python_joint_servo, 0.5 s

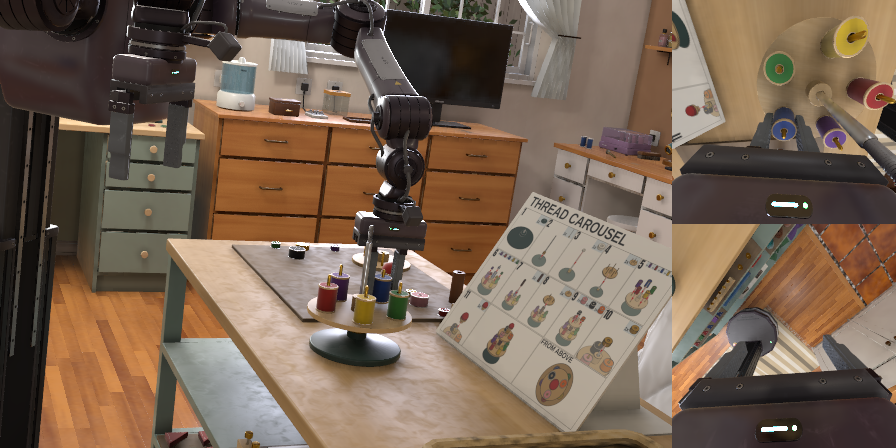R joints 6 126 -1 128 -69 32 132, 367 -354 339, -1 0 -100, 0 -100 0, 110. L joints 94 29 -119 87 -64 4 -91, 524 177 97, -1 1 -100, -86 -51 1, 31. Torso joints 820. Base. Camera 914 -1335 542, -30 93 -22, 94 33 13
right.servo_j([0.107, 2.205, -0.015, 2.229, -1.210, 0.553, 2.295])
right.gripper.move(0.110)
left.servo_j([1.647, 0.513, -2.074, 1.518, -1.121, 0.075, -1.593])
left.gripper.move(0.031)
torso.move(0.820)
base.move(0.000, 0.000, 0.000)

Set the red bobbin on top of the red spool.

right.servo_j([0.109, 2.203, -0.017, 2.229, -1.210, 0.553, 2.296])
left.servo_j([1.638, 0.511, -2.077, 1.512, -1.113, 0.069, -1.596])
left.gripper.move(0.041)
